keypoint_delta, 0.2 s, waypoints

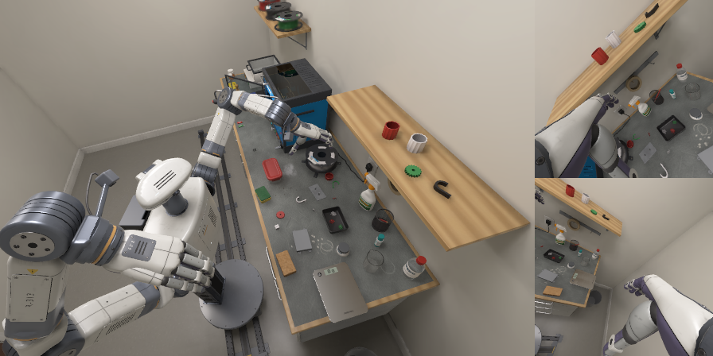R -217 450 167, 0 100 0, 100 0 -6, 96, tips 15 -12 123, 21 106 124, 4 106 125, -13 107 122, -28 104 102. L 100 679 690, 6 100 1, -99 6 -10, 96, tips 15 31 112, 21 -124 112, 4 -125 113, -13 -125 110, -29 -120 89. Base. Camera 1176, -8 76 64, 99 11 0

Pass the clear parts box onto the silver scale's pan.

R500500500501500500501500500 L491545543502500497501498505t500500500i500500500m500500500r500500500l500500500 B500500500
